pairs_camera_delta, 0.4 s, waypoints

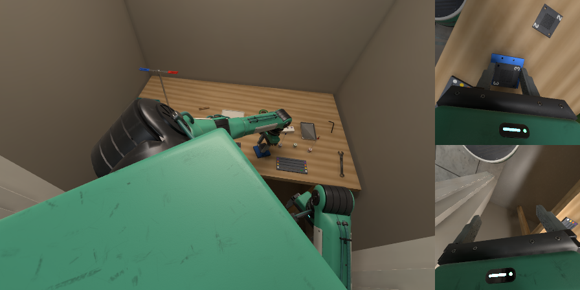R 288 259 633, 0 59 81, -48 -71 51, 110. L 242 7 1010, -27 62 74, -25 -79 57, 49. Camera 1683, 0 -58 -81

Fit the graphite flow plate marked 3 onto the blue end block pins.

R: position x=+0 y=+0 z=+0 rotation rx=+0.1 ry=+0.0 rz=+0.0 | L: position x=+1 y=+1 z=+1 grip=-11
